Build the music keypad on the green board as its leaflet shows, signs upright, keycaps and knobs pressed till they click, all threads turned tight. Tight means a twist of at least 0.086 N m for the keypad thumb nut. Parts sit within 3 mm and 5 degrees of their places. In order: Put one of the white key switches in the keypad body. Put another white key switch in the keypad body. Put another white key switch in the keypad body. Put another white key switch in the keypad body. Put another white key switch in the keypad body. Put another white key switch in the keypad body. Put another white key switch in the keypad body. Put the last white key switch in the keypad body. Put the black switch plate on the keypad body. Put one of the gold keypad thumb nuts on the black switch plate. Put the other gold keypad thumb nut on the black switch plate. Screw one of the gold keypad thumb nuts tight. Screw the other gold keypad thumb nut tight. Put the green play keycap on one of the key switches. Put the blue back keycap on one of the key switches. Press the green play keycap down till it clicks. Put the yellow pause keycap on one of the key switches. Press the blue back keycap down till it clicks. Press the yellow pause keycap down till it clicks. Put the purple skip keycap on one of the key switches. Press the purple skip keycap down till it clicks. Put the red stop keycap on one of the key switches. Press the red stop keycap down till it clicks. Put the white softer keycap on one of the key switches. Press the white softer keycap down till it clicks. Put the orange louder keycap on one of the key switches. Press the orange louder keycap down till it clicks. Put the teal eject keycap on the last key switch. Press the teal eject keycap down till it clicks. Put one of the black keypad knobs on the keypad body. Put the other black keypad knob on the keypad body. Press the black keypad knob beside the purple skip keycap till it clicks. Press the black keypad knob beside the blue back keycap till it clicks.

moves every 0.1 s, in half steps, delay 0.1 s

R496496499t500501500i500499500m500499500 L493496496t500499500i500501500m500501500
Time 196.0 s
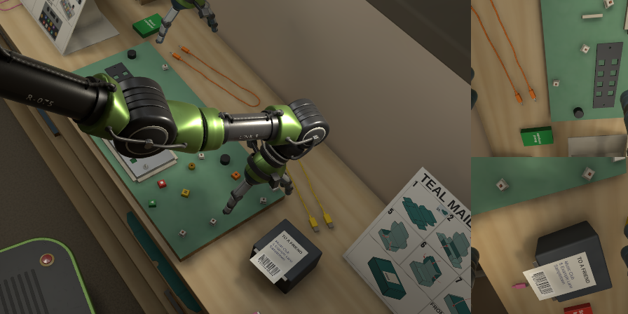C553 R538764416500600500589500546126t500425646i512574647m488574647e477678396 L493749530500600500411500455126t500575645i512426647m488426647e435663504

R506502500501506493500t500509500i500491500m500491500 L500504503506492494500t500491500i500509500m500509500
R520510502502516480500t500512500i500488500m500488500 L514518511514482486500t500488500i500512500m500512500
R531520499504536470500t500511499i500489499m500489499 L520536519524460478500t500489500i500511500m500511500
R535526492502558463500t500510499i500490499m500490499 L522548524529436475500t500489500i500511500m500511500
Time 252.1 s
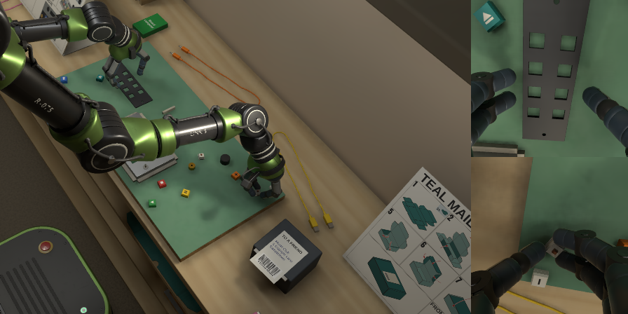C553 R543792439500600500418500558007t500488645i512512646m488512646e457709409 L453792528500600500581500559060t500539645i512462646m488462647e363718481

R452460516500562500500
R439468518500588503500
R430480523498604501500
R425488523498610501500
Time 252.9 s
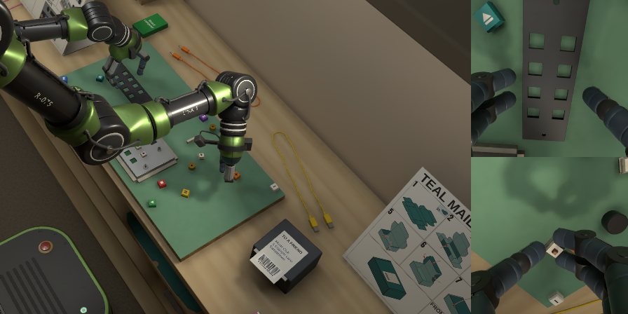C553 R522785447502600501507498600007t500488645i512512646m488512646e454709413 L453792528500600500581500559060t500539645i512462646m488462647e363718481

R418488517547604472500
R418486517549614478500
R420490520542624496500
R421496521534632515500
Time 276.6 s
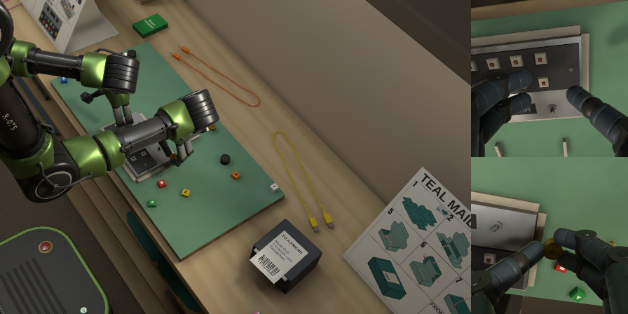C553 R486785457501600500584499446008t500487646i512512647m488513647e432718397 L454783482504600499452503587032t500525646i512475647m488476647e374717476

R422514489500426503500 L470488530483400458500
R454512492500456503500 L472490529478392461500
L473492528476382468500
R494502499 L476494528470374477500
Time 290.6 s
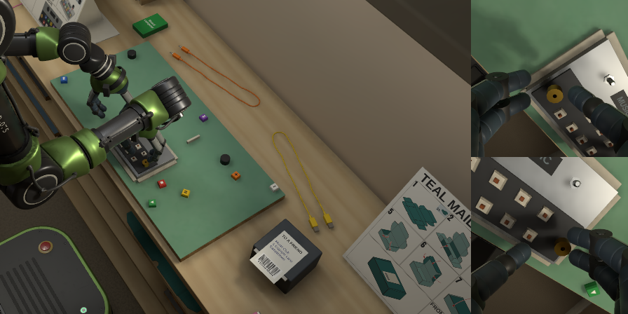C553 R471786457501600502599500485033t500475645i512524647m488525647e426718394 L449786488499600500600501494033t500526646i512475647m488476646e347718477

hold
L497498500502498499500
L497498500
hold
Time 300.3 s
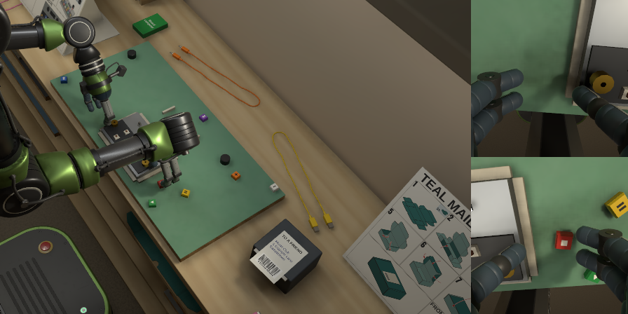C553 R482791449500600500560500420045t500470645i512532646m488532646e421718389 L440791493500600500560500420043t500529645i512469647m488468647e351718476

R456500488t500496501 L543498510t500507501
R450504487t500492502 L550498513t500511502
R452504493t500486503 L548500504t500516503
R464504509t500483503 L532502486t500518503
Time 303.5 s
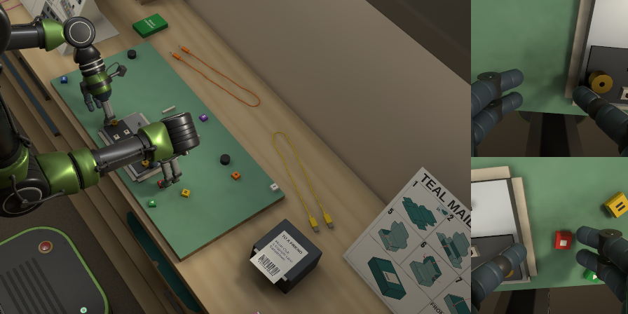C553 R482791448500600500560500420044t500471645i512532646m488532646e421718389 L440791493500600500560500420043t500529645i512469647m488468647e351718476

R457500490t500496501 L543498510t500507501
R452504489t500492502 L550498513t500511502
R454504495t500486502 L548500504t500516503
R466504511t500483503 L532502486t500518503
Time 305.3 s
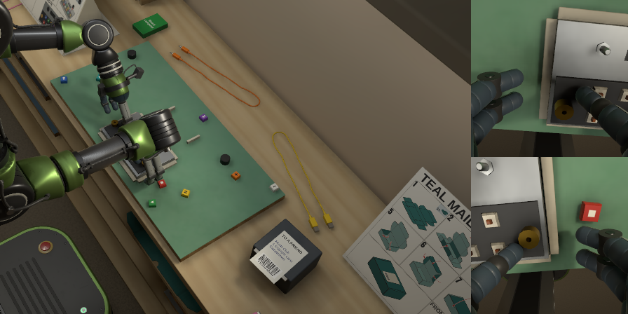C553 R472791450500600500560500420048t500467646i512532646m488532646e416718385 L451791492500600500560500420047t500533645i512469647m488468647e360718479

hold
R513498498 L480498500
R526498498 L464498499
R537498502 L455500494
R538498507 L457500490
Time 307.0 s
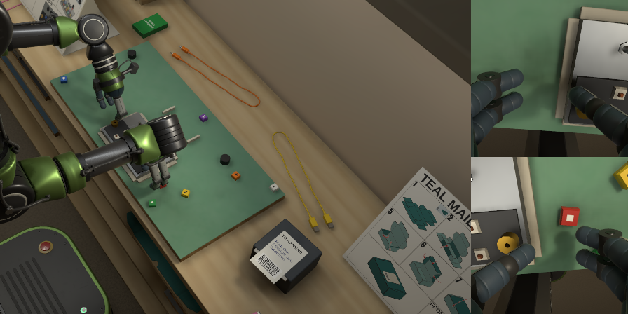C553 R474791446500600500559500420040t500474644i512532646m488532646e414718384 L449791495500600500560500420047t500533646i512469647m488468647e360718479

R504500525t500488501 L492500479t500500499
R525500514t500501500 L472500489t500496499
R536500508t500506499 L461500492t500495500
R536498508 L459498488t500496500
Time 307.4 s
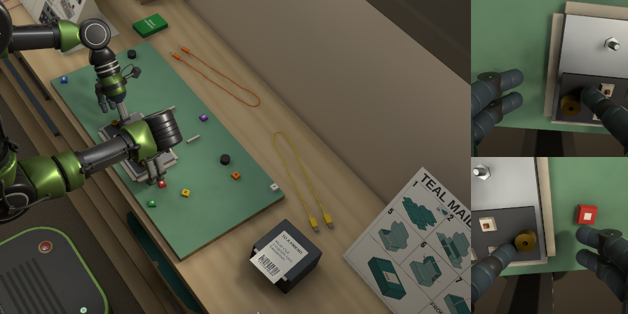C553 R474791450500600499560500420054t500460646i512532646m488532646e417718385 L448791492500600500560500420051t500536645i512469647m488468647e358719479

R539498508t500507499 L455500486
R538498501t500509499 L452502493t500490499
R528498487t500509499 L463500510t500487499
R513498478 L481500524t500488499
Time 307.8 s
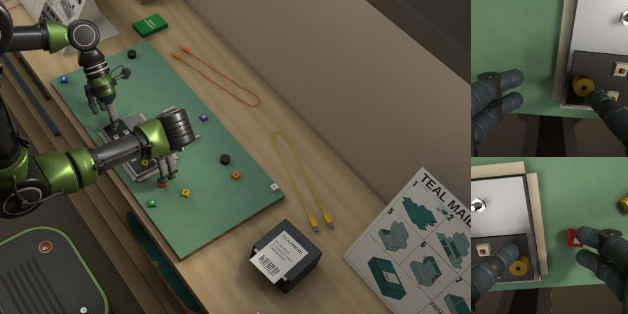C553 R481791451500600500560500420048t500467645i512532646m488532646e422718390 L441791490500600500560500420051t500537646i512469647m488468647e350718476

R490498480t500500501 L505500524t500493499
R473500488 L525500514t500501500
R463500490t500498500 L536498508t500504500
R456500488t500497500 L539498508t500506501
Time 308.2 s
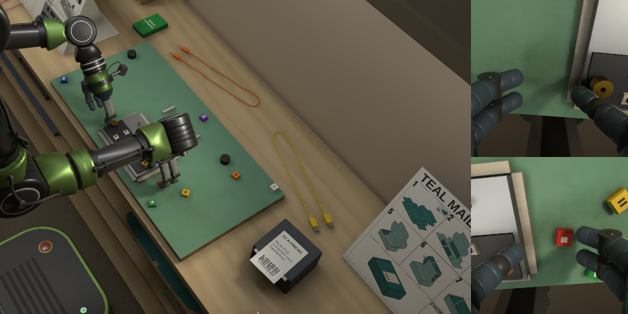C553 R481791449500600500560500420045t500470646i512532646m488532646e420718388 L441791494500600500560500420041t500527645i512469647m488468647e352718476

R449502486t500493500 L544498509t500511502
R447504489t500487502 L541500502t500514503
R459504508t500483503 L529500486t500515502
R479502526t500482503 L515500474t500511501
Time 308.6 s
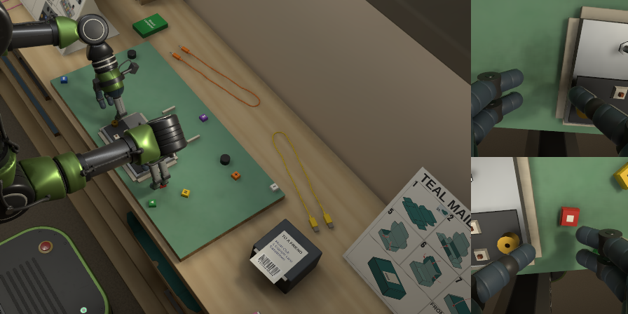C553 R475791446500600500559500419037t500478643i512532646m488532646e415718385 L448791495500600500560500420044t500529645i512469647m488468647e358718479

R504500525 L506500478t500501500
R526498515t500501500 L500500487t500496500
R536498508t500505500
R539498508t500506500 Lt500496500
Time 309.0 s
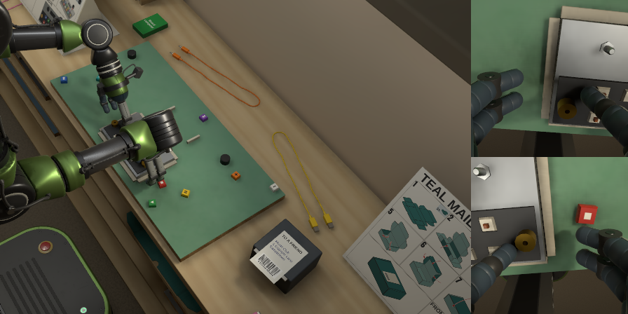C553 R474791450500600499560500420053t500461646i512532646m488532646e417718385 L450791492500600500560500420051t500537646i512469647m488468647e360718479

R539498508
R540500503t500508499
R528500487t500508499
R515500474t500506499
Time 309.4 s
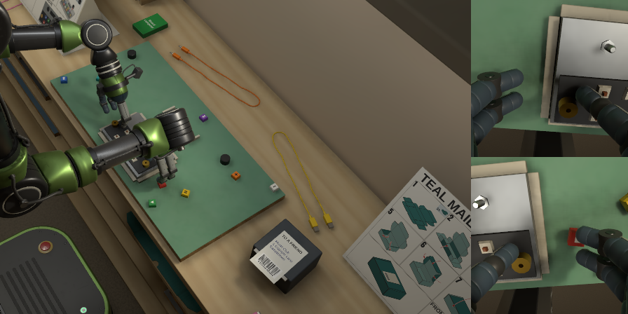C553 R481791451500600500560500420048t500466646i512532646m488532646e422718390 L450791492500600500560500420047t500533646i512469647m488468647e359718479

R500498463t500501500 Lt500500499
R487498462t500498500
R473498468
R462498476
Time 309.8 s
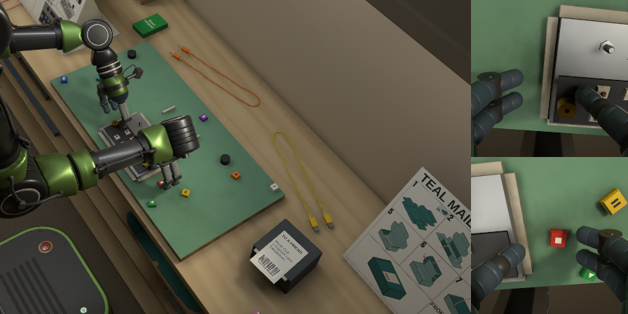C553 R482791446500600500560500420046t500468645i512532646m488532646e419718387 L450791492500600500560500420047t500533645i512469647m488468647e359718479

R452500493
R448500511
R460500530
R474498539
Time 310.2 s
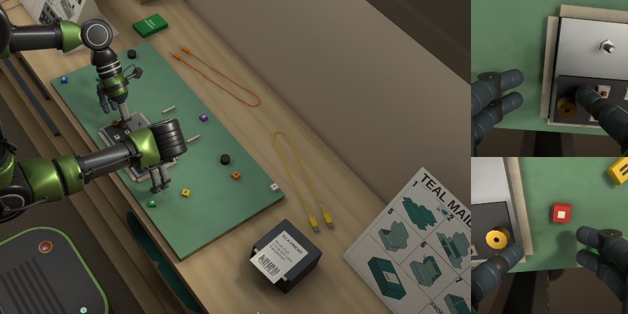C553 R475791445500600500560500420047t500467645i512532646m488532646e415718385 L450791492500600500560500420047t500533645i512469647m488468647e359718479

R487498532
hold
hold
hold
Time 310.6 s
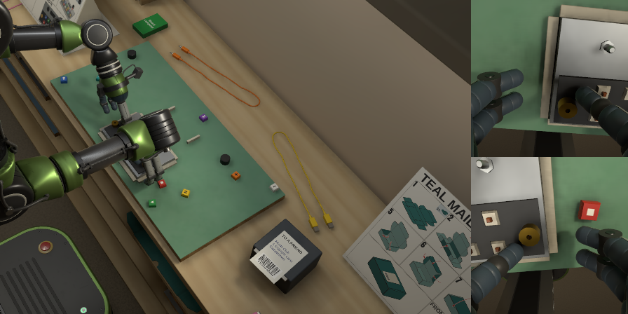C553 R472791450500600499560499420047t500467645i512532646m488532646e415718384 L450791492500600500560500420047t500533645i512469647m488468647e359718479

hold
R500500503500476500500t500508500i500492500m500492500 L498498494500476500500t500492501i500505500m500505500
R499500508500454500500t500502500i500498500m500499500 L499500488500454500500t500490501
R501500514500436500500t500506499i500496499m500496499 L500500483500436500500t500495500i500505500m500505500
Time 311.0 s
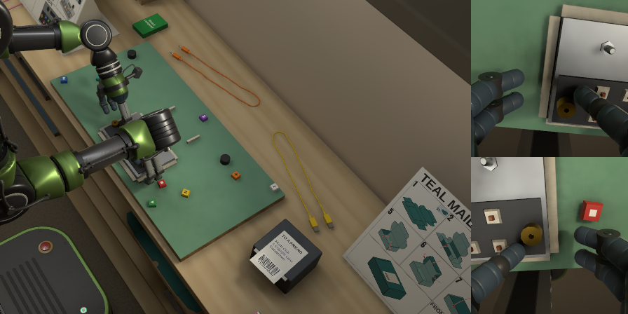C553 R472791450500600499565500424041t500471645i512528647m488528646e416718385 L450791491500600500565500424041t500529646i512471647m488470647e359718479

R499498516500432500500t500505500i500495500m500495500 L501500482500432500500t500496500i500505500m500505500
R499498516500430500500t500504500i500496500m500496500 L500500483502430499500i500505500m500505500
R498498514501430502500t500503501i500496501m500496501 L500500483502430499500t500497499i500502499m500501499
R498500514501430502500t500501500i500499500m500499500 L498500481502430499500t500494498i500504499m500504499
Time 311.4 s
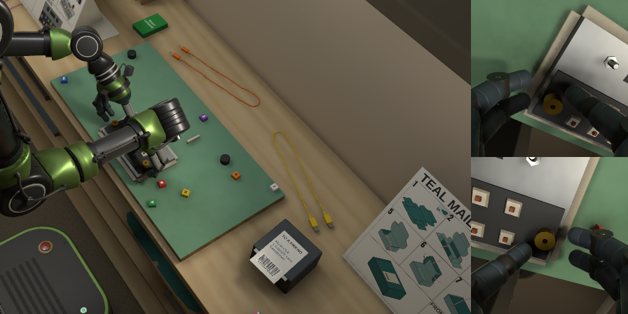C553 R472791453501600500589499455032t500475645i512524646m488524646e422718390 L450791489499600500589501455029t500523646i512476647m488476647e353718477

R500498513500434500500t500506499i500496499m500496499 L500500480499434498500t500501500i500501500m500502500
R500498510498454501500t500502500i500498500m500499500 L501498484499454498500t500502501
R499498506498476501500t500504499i500496499m500497499
Rt500498501i500500501m500500501
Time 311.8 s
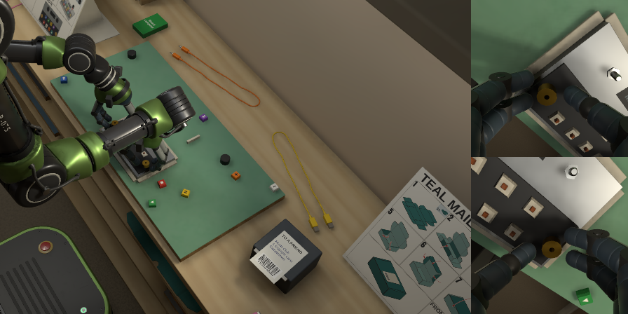C553 R472791455500600500599500488026t500479645i512521646m488522646e427718395 L451791486499600500599500488027t500522645i512478646m488478646e349718477

L499498498502498499500
Lt500501500
Rt500499500
hold
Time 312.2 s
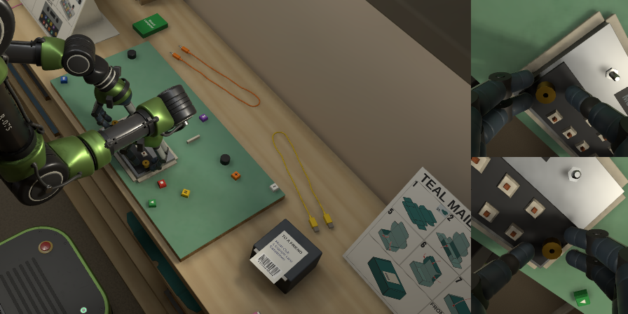C553 R472791455500600500599500490027t500477646i512522647m488522647e428718395 L451791486500600500599500490028t500523646i512478647m488478646e349718477

Rt500506500i500494500m500494500 L497500500500498500500t500495500i500505500m500505500
R499500498500498500500t500505500
Rt500505500i500494500m500494500 Lt500495500i500505500
R499500498500496500500t500506500i500494500m500494500 L499500498500496500500t500495500i500505500m500505500
Ri500494500m500494500 Lt500495500i500505500m500505500
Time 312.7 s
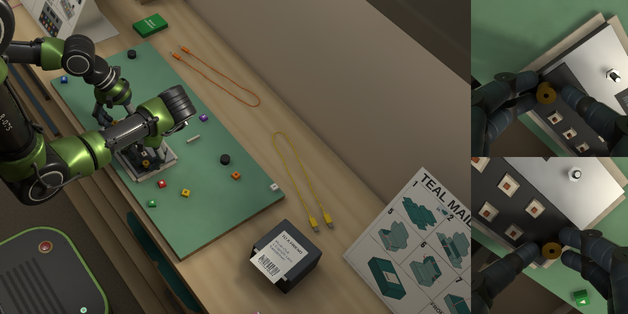C553 R472791455500600500600500491017t500482646i512516647m488517647e428718395 L451791486500600500600500491019t500519646i512482647m488482646e349718477

R497498500500496500500t500505500i500494500m500494500 L499498498500496500500t500495500i500505500
Rt500501499i500493499m500494499 Lt500495500i500505500m500502500
R497498500502496499500t500502499i500497499m500498499 L498500501500498500500t500499500i500502500m500499500
Rt500511496i500491496m500492497 L500500500500498500500t500492496i500506497m500507497
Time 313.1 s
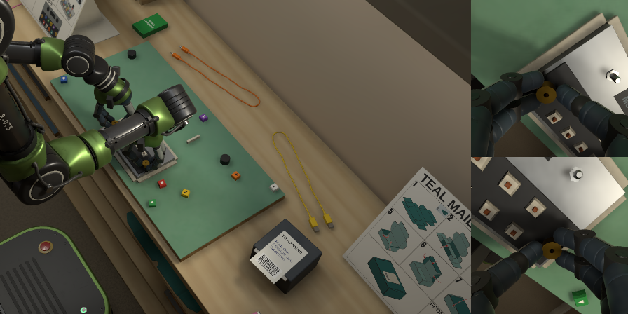C553 R472791455500600500600500492009t500486646i512512648m488512647e428718396 L451791486500600500600500493011t500514646i512487647m488485647e349718477

Rt500520491i500485493m500486494 Lt500483491i500513494m500515494
R497498500500510500500t500525487i500480490m500481491 L499498498500508500500t500480490i500515493m500518493
R499498498500530500500t500523487 L498498497500528500500t500482491
R500498500500548500500m500481491 L498498497500544500500m500515493
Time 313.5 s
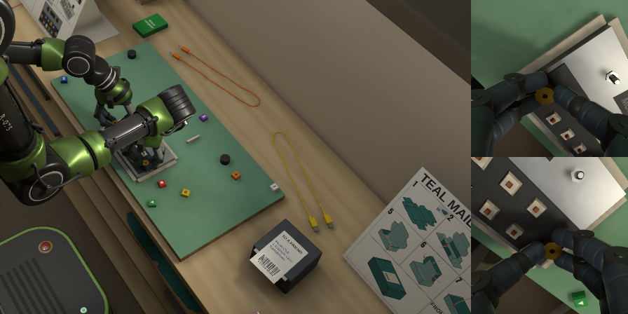C553 R472791455500600500600500491005t500489645i512511647m488510647e428718395 L451792486500600500600500491005t500511644i512490645m488487646e349718477

R500498500500558500500 L499498498500554500500m500515494
R500498500500560500500t500522488 L499496498499558498500
R500498500500562500500 L499496498499560498500t500480490i500514494m500517493
R500498500500562500500 L499498498499560498500
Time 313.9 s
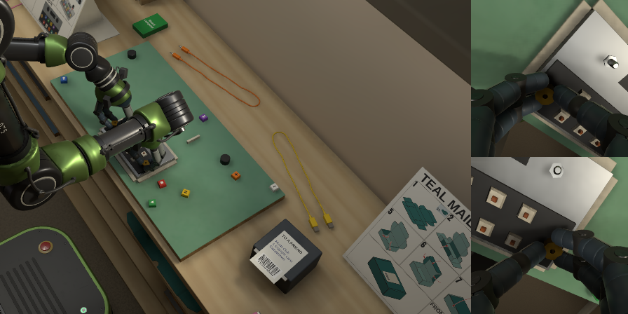C553 R472791455500600500593500463005t500489645i512510647m488510647e425718392 L451792485499600500594501465005t500511644i512491645m488487646e351718477

R500496500500562500500 L499498498500560500500t500479489i500514493m500518492
R500496500502562499500 L496496498500560500500
R500498500502562499500 L496498498500560500500
R500498500502562499500 L497498500500558500500
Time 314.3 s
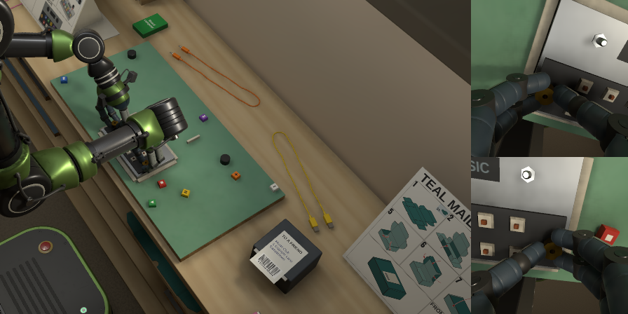C553 R472791456500600499574500433005t500489645i512510647m488510647e421719389 L451792485500600500576500435004t500511644i512492645m488487646e355719478

R500496500502562499500 L497496500500558500500
R500496500500562500500 L497496500500560500500
R500498500500562500500 L497496500500560500500
R500498500502562499500 L497498500500560500500
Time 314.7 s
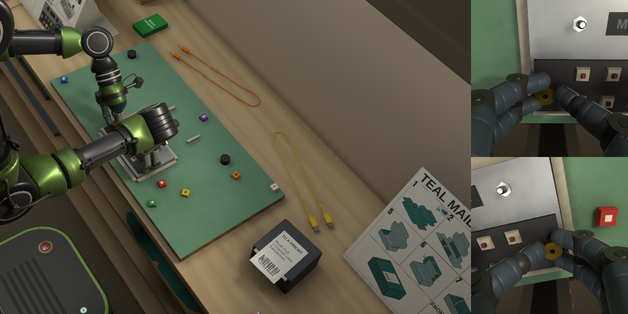C553 R472791456500600500545500411005t500489645i512510647m488510647e416718385 L450792485500600500549500413004t500511644i512492645m488487646e360718479

R500498500502562499500 L497498500500558500500
R500496500500562497500 L497498500500558500500
R502496499500562497500 L496496498500558500500
R502496499502562499500 L496496501500560500500
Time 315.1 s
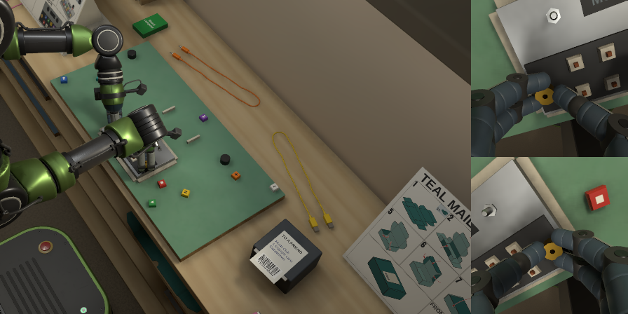C553 R472791456499600500510500400005t500489645i512510647m488510647e413718381 L450792485500600500516500401004t500511644i512492645m488487646e366718480

R502498499502560499500 L496496501500560500500
R502498499502560499500 L496498501498548501500
R502498499500560497500 L497498500498530501500
R500496500500550497500
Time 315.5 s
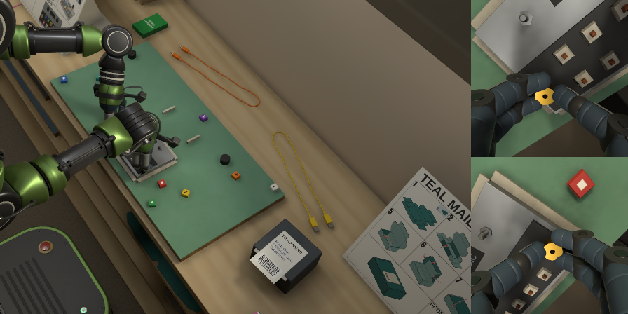C553 R473791456499600500469500405005t500489645i512510647m488510647e410717377 L450792485500600500480500402004t500511644i512492645m488487646e372717482

R500496500502532499500
hold
Lt500482490i500511495m500516493
Rt500522489m500480490 Lt500483491i500510496m500515494
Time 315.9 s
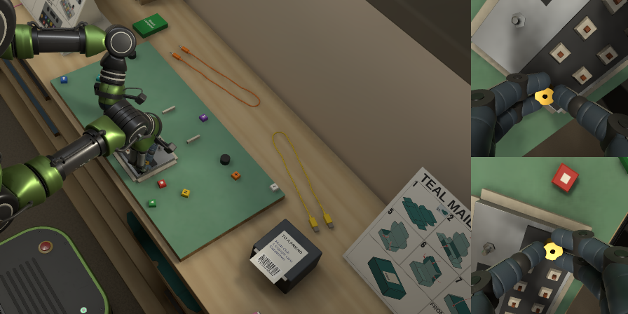C553 R473791456500600500453500412005t500489645i512510647m488510647e410717376 L450792485500600499476499403004t500511644i512492645m488487646e372717482

hold
Rt500517492i500485493m500485493 Lt500487494i500508497m500512496
R500498500499498498500t500506498i500495498m500495498 L498498501500498500500t500495498i500503499m500504499
Rt500499500i500501500m500501500 Lt500501500i500500499m500499500
R500498500499496498500t500498500i500502500m500502500 L497498500500496500500t500502500i500498500m500498500
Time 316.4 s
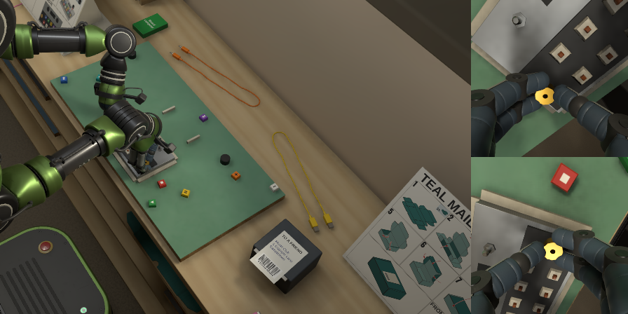C553 R473791456500600500452500412006t500488645i512511647m488511647e410717376 L450792485500600500477500403006t500512644i512491645m488487646e372717482

R499498498498488501500t500497500i500502500m500502500 L497498500500490500500t500502500i500497500m500497500
R498498497498460501500t500496499i500503499m500503499 L497498500502458499500t500503500i500496500m500496500
R496500498498426501500t500493500i500508499m500508499 L498498501502422499500t500506500i500491500m500495499
R494500499500398500500i500506499m500508499 L497500500500390500500i500490501m500496500
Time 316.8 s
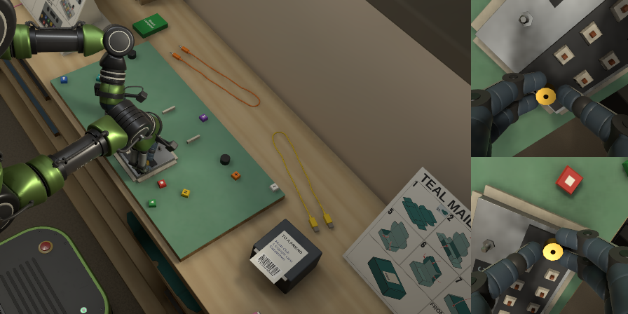C553 R473791456500600499464499407014t500484645i512515647m488515647e410717376 L450791485500600500490500400013t500515645i512488645m488483647e371717482

R493498500503382500500i500504500m500505500 L500498500500372500500m500498500
R496496501503372500500m500501500 L500500500500362500500t500502501i500497501
R497498500503368500500 L501498502500358497500
R498498501501374502500 L501498502500364497500i500501500
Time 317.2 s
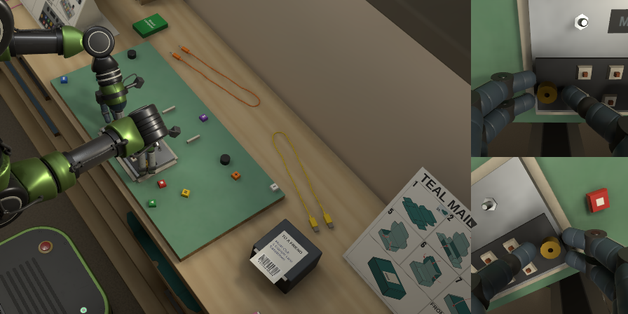C553 R472791456501600500540499408024t500479645i512520646m488521646e415718384 L450791485498600500568502427023t500520645i512479646m488480646e357718478

R497498500500384503500 L500500503500374497500t500501500i500501500
R499498498498390501500 L500500500502390496500t500502500
R498498497498386501500 L500500500502424496500
R499498496498386501500
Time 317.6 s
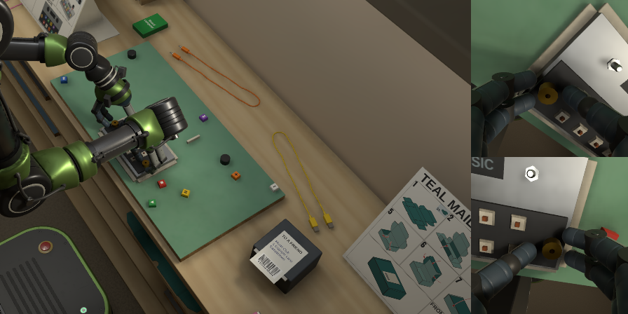C553 R472791456501600500585499447024t500479645i512520646m488520646e422718389 L450791486499600500598501479023t500521645i512480646m488480646e351718477

R498498497498416501500 Lt500501501
R498498497498454501500
hold
hold
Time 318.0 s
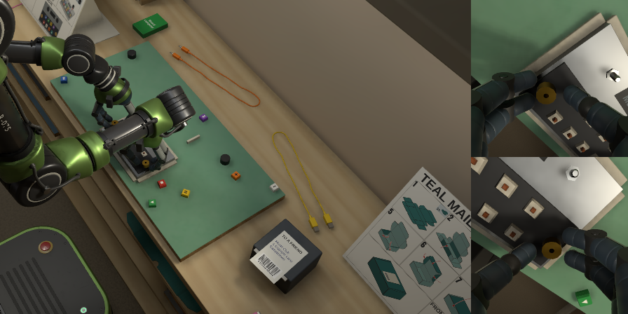C553 R472791455500600500599500489024t500479645i512520646m488520646e428718395 L451791486500600500599500490024t500521646i512480646m488480646e349718477

L499500498500500500500
L499500498
Rt500504500i500496500m500496500 Lt500494500i500504500m500504500
R500500500500498500500 L499500498500498500500
R500500500500496500500i500496500m500496500 Lt500494499i500505500m500504500
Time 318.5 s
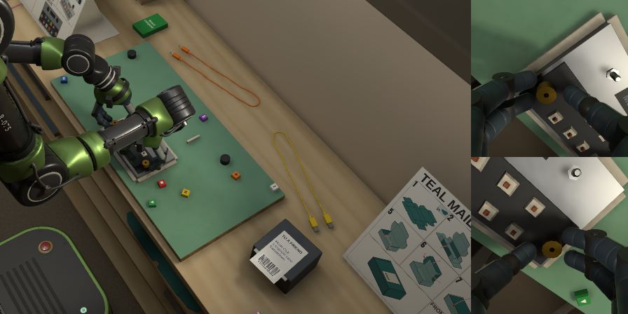C553 R472791455500600500599500490020t500481645i512518646m488519646e428718395 L451791486500600500599500490020t500519646i512482646m488482646e349718477

Rt500504500i500495500m500496500 L497500500500496500500t500494499i500505500m500504500
R497498500500496500500t500504500m500496500 Lt500494500i500505500m500504500
Rt500504500i500495500m500496500 L497498500500496500500i500505500m500504500
R497498500500496500500t500499500i500498500m500496500 Lt500501500i500502500m500502500
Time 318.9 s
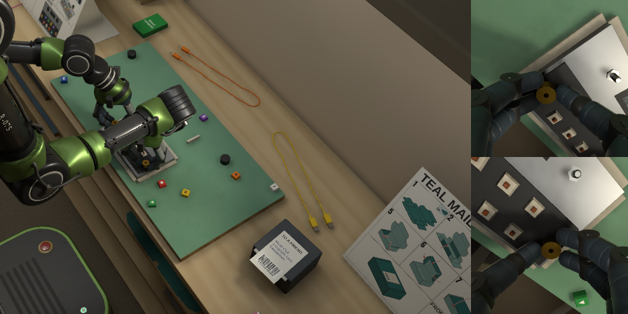C553 R472791455500600500600500492012t500485645i512514647m488514646e428718395 L451791486500600500600500492010t500513646i512487647m488486647e349718477

Rt500498500i500500499m500496500 L497500500500498500500t500492496i500506498m500506498
Rt500501500i500498500m500499500 L499500498500498500500t500482491i500513494m500512495
R499500498500498500500t500511496i500491497m500494497 Lt500476487i500518491m500517492
R497498500500508500500t500518493i500486495m500489495 L499498498500508500500
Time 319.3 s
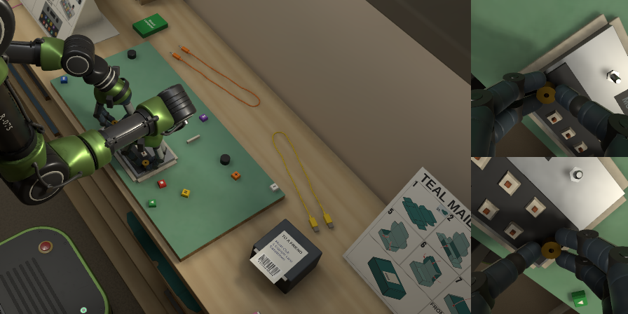C553 R472791455500600500600500493012t500484645i512514647m488512647e428718396 L450791486500600500600500493007t500512645i512489646m488488646e349718477

R497498500500526500500t500515493i500488495 L499498498500528500500m500517492
R497498500500542500500t500516493i500487495m500489496 L499498498500546500500t500479489
R500498500500550500500i500487494m500489495 L499498498500556500500i500516493
R500498500500552500500t500517492i500486494m500488495 L499498498499558498500
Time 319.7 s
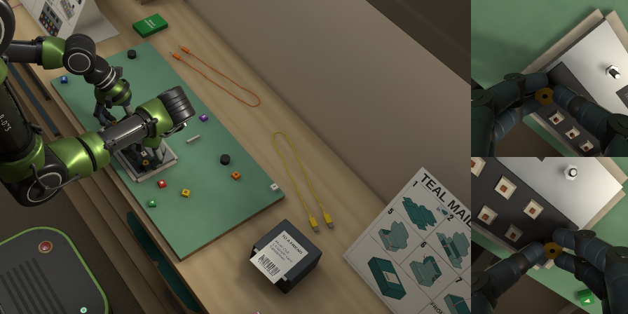C553 R472791455500600500598500482007t500487645i512512646m488510646e427718394 L450792486499600500598501481004t500510644i512490645m488488646e350718477

R500498500502554499500t500519490i500484493m500487494 L499496498499558498500
R500498500502554499500t500521489i500483492m500485493 L499496498499558498500
R500498500502554499500 L499498498500560500500
R500498500500554500500t500521489i500483492 L499498498500560500500
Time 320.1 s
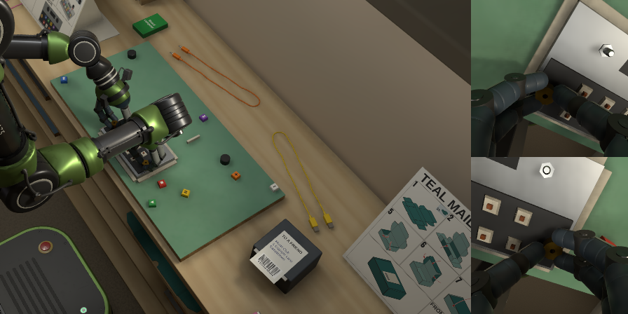C553 R472791456500600500586500449005t500488644i512511646m488510645e423718390 L450792485500600500584500446004t500511644i512490646m488488646e354718477

R500498500500554500500 L497498500500560500500
R500496500500544500500 L497498500499560498500
L496496498500560500500
R499498498502512499500 L496498498500560500500
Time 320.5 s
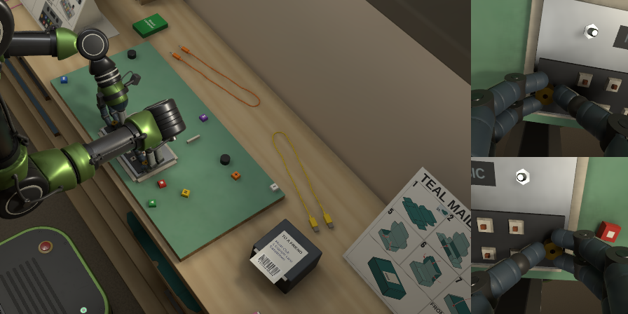C553 R472791456499600500568500427005t500488644i512510646m488510645e420718388 L450792485500600500560500420004t500510644i512490646m488488646e358718479

Rt500519491i500486494m500487494 L497498500500558500500
Rt500515493i500489495m500490495 L497498500500558500500
Rt500516493i500488495 L497496500500558500500
Rt500518491i500486494m500487494 L497498500500560500500
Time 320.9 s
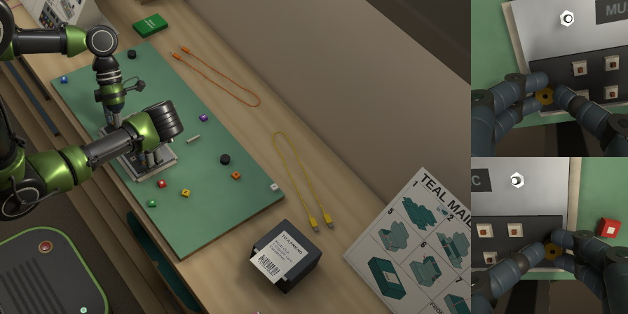C553 R472791456500600500566500425006t500488644i512510646m488511645e419718387 L450792485500600500529500404004t500511644i512490646m488488646e364718480

Rt500520490i500484493m500485494 L497498500498560501500
Rt500521489i500484492m500484493 L497498500498558501500
L496496501500558500500
L497496500500548500500
